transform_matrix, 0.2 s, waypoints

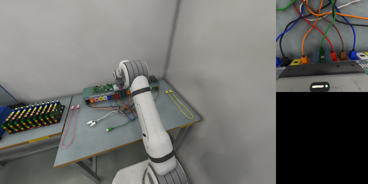R 681 68 49, 1 0 -100, -1 100 0, 17. Base. Camera 5 125 644, 74 -23 -64, -30 -96 0
matrix: -1.000 -0.005 0.009 0.681 -0.005 1.000 -0.002 0.068 -0.009 -0.002 -1.000 0.049; gripper: 0.017
base: 0.000 0.000 0.000

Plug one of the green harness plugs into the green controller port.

matrix: -1.000 -0.006 0.010 0.688 -0.006 1.000 -0.002 0.068 -0.010 -0.002 -1.000 0.049; gripper: 0.000
